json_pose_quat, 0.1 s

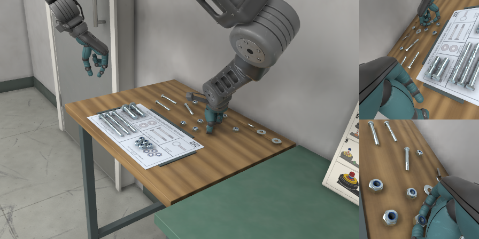R 422 -94 -4, -1 0 -100, 70 71 0, 6, tips 18 31 106, 18 61 107, 7 44 70, -10 40 62. L 182 247 129, -8 5 -100, -84 54 10, 4, tips 15 -33 124, 16 -61 126, 6 -44 74, -10 -40 66. Base. Camera -296 -847 568, 55 70 -46, 80 -59 5
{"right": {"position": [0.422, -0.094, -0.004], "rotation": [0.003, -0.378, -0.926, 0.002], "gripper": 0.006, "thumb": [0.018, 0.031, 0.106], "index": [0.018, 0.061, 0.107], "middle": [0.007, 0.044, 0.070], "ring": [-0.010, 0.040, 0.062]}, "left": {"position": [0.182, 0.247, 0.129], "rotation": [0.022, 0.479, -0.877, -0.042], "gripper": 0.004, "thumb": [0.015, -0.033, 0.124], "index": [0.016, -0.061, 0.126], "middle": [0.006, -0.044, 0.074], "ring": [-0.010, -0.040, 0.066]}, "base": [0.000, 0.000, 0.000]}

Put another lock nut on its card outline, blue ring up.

{"right": {"position": [0.417, -0.094, 0.011], "rotation": [0.003, -0.394, -0.919, 0.002], "gripper": 0.000, "thumb": [0.018, 0.036, 0.104], "index": [0.019, 0.054, 0.105], "middle": [0.007, 0.043, 0.068], "ring": [-0.010, 0.040, 0.060]}, "left": {"position": [0.182, 0.246, 0.129], "index": [0.016, -0.060, 0.126], "ring": [-0.010, -0.041, 0.065]}}
